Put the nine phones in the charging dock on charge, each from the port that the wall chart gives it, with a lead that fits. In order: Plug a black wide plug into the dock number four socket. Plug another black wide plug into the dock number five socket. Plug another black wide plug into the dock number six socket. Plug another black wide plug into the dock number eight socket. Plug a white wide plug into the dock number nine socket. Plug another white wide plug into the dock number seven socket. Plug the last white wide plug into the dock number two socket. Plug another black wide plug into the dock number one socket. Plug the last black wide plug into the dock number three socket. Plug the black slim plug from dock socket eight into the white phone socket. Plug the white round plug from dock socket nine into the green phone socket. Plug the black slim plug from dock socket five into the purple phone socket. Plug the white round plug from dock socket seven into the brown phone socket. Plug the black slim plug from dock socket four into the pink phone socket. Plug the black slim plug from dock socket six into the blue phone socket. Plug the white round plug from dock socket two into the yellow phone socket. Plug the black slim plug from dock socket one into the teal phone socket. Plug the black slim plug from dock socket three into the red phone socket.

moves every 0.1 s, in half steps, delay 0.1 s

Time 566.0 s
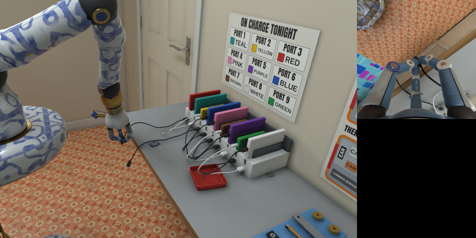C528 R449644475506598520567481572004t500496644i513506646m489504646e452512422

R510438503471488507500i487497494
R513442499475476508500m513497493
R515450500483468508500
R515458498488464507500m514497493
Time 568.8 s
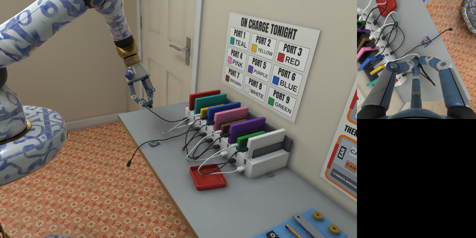C528 R477606480540587472428549550004t500496644i512506646m489504645e446507430

R518498509482468489500
R512498509486476492500
R505500503493488496500t500501499
hold
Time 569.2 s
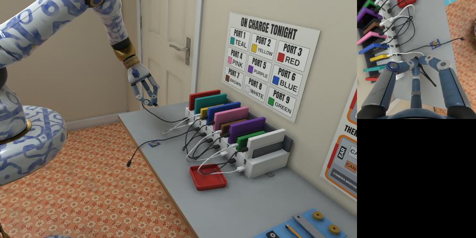C528 R481606482551581473423558527004t500496644i512506646m489504645e445507434

R500500500
Rt500501500
R503500503497492497500
R511500507489480493500e500504506
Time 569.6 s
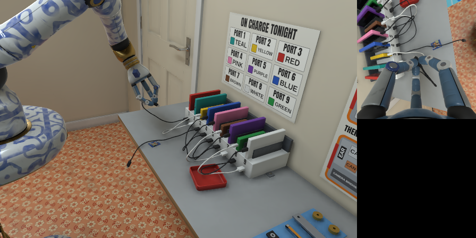C528 R481606482552581473423558526004t500495644i512506646m489504645e445507434

R514500510484472490500e501508513
R516500510480468489500
R516500508480468489500
R516500510482468489500
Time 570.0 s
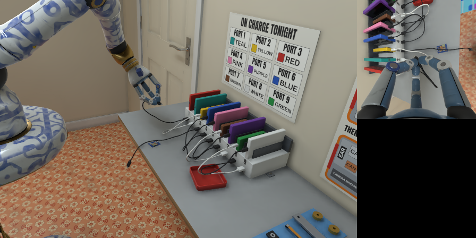C528 R484606484562574475424565505004t500495645i512506646m489504645e445508436

R516502510482470489500
R516502510480470489500
R516502510478470490500
R516504508476472489500
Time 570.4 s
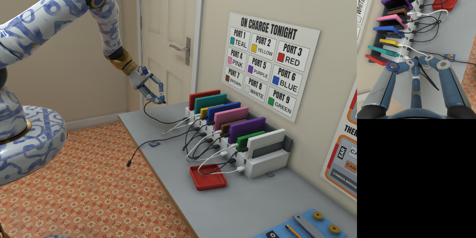C528 R488606487573566481431570479004t500495645i512506646m489504645e444509440

R516508510472476488500e502520523
R516510510470478488500e503526528
R514512510468482487500m516498492
R514514508466486487500
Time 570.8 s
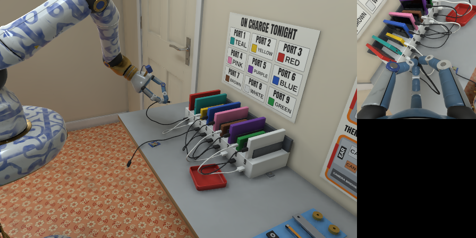C528 R492607489581556483443568453004t500495645i512506646m489504645e444512444

R514516510466488489500
R512516509466490489500
R513516507466490487500
R513518507466490487500
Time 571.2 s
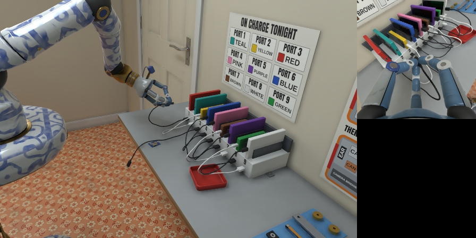C528 R495610491587544478454558433004t500495645i512506646m489505645e442519453

R513518507464490488500e497544534
R513516507464490488500
R513516507466490487500
R512516509466490487500
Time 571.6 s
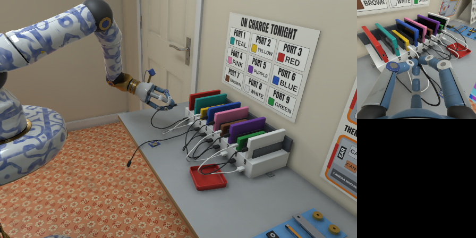C528 R498614492592530475464542417004t500495645i512506646m489505645e441528461

R513516507464490488500
R513518507464490488500
R513518507466488489500e492544521
R513516507468488489500
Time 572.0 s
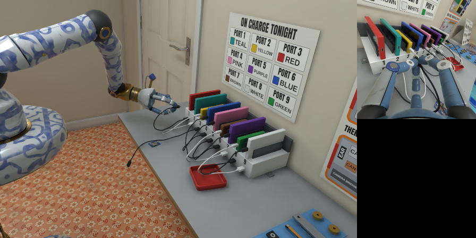C528 R501617494596515476473521406004t500495645i512506646m489505645e438537468

R513514506470490490500
R513512507473492491500
R520512511479494492500
R531510516489496495500
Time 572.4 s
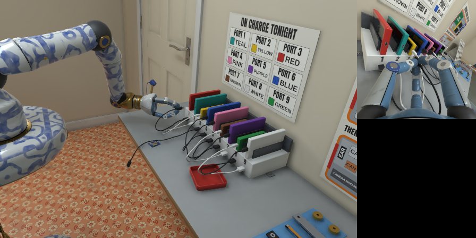C528 R504620496598503481481501402004t500495645i512506646m489505645e436545471

R539508518495498497500
R539506518
R529504514e508514492
hold
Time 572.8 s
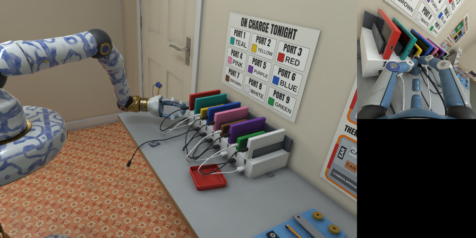C528 R511622499598499482482496402004t500495645i512506646m489505645e436552472

R504500501i485497493
hold
hold
hold
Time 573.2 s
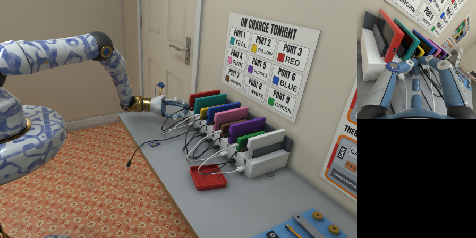C528 R513622501598499483483496402004t500495645i512506646m489505645e437553472

R502498501499498502500i483496491m518496490
R505498503t500502499i482495490m519496490
R507498504
R507500504500498500500m518496490
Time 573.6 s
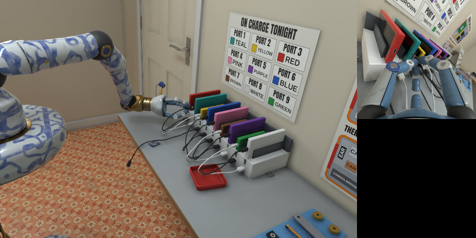C528 R514622501599500484484496401004t500495645i512506645m490504645e437552471

R508498502i483496491
R508498502
hold
R504500501499498502500
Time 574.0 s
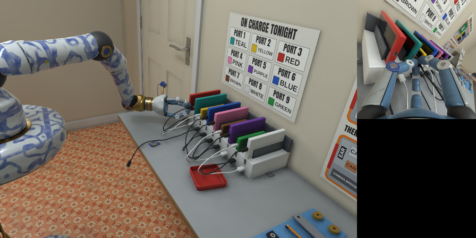C528 R515621502599500484484496401004t500496645i512506645m490504645e437553471

R504500501
R504500501500500500500
R504502501
hold
